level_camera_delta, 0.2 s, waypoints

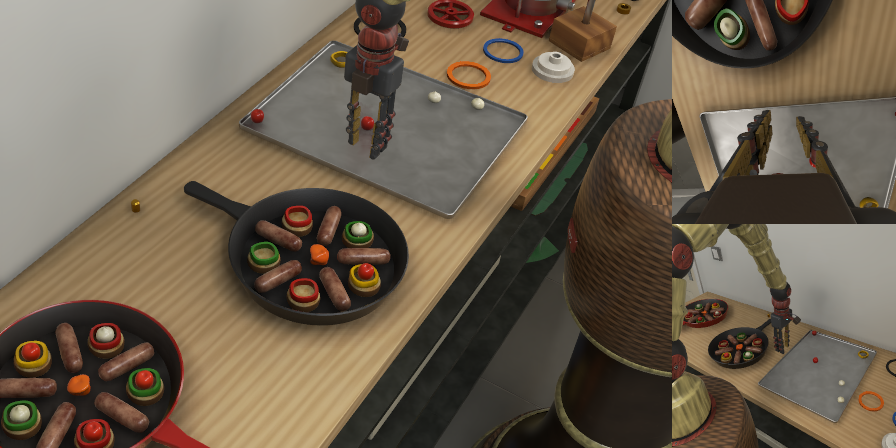R 137 1131 1434, 1 100 -1, -84 2 54, 40. Base. Camera 1226, 5 68 73, 100 -7 0

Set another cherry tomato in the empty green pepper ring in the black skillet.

R510510600501500501500 B500500500
